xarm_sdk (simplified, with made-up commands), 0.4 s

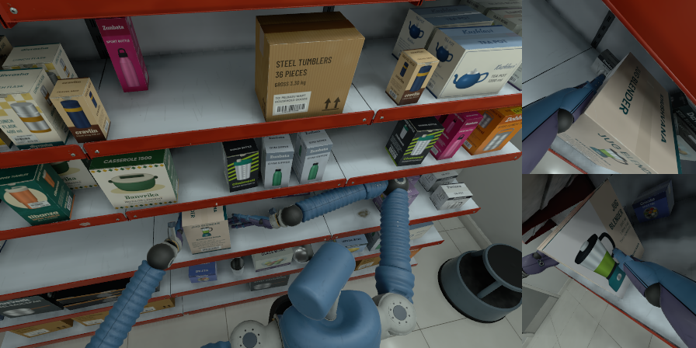R 456 225 120, -51 82 -27, 84 40 -37, 32, tips 62 120 83, 25 161 110, 2 172 117, -18 159 117. L 523 357 185, 38 -89 -27, -73 -47 50, 33, tips 62 -120 84, 27 -162 109, 4 -174 116, -18 -164 111. Camera -85 280 1182, 62 -15 -77, -20 -98 3
right.set_servo_cartesian([456.2, 225.0, 120.2, -126.1, -62.4, 64.8])
right.set_gripper_position(233)
right.move_thumb(62.4, 119.7, 83.3)
right.move_index(24.8, 160.9, 110.2)
right.move_middle(1.5, 172.3, 116.7)
right.move_ring(-18.0, 158.8, 117.4)
left.set_servo_cartesian([523.3, 356.7, 184.5, 118.7, -55.3, -1.2])
left.set_gripper_position(238)
left.move_thumb(61.5, -120.4, 83.8)
left.move_index(27.0, -161.9, 109.4)
left.move_middle(3.9, -173.9, 115.8)
left.move_ring(-18.5, -164.1, 110.8)

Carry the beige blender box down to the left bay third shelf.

right.set_servo_cartesian([454.6, 264.2, 118.1, -126.8, -62.8, 64.7])
right.set_gripper_position(232)
right.move_thumb(63.3, 119.5, 83.8)
right.move_index(28.7, 160.9, 111.1)
right.move_middle(5.4, 171.8, 118.4)
right.move_ring(-18.3, 162.9, 111.5)
left.set_servo_cartesian([523.4, 380.8, 184.3, 117.9, -55.5, -0.6])
left.set_gripper_position(228)
left.move_thumb(61.9, -120.6, 84.1)
left.move_index(26.6, -160.7, 111.4)
left.move_middle(4.2, -170.9, 118.6)
left.move_ring(-17.8, -162.2, 112.9)
